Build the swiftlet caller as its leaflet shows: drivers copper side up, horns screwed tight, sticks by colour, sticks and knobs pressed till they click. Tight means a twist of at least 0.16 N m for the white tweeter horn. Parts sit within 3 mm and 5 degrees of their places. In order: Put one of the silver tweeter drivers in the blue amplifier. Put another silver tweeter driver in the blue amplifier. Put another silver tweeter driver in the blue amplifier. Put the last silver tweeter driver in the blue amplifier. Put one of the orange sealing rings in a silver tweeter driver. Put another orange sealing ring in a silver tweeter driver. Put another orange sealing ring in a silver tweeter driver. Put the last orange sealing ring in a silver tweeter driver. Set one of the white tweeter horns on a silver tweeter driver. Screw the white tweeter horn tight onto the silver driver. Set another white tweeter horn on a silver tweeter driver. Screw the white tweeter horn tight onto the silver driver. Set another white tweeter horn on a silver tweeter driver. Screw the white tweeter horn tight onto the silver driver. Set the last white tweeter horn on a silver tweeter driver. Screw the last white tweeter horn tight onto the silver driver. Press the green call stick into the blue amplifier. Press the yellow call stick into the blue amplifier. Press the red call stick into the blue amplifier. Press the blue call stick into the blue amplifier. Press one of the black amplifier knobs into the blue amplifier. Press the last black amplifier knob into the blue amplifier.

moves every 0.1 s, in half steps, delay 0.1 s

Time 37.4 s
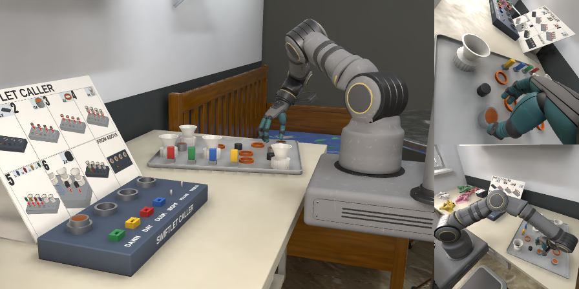C514 R545579611500600499415500447046t513510605i520569606m506569605e556504555

hold
R499500501
hold
hold
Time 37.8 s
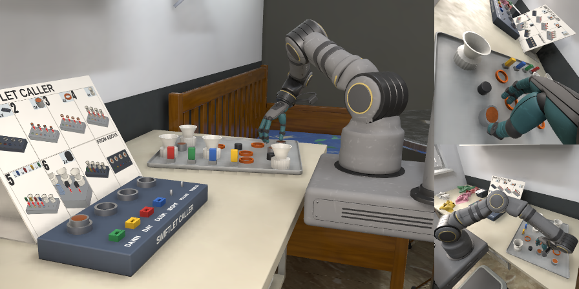C514 R545580611500600500415500447046t513510605i520569606m506569605e556504555

R499500499
R499506499
R499518499
R501528499
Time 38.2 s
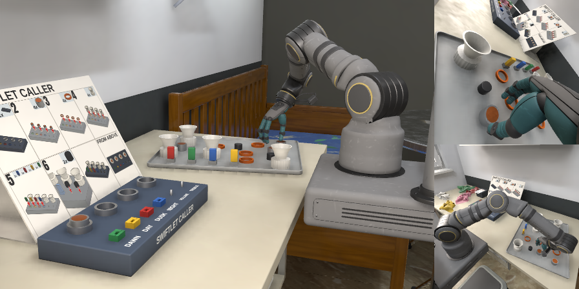C514 R545580611500600500415500447046t513510605i520569606m506569605e556504556

R500534500
R500532500t500505500i500495500m500495500
R500526500
R500518500t500506500i500495500m500495500
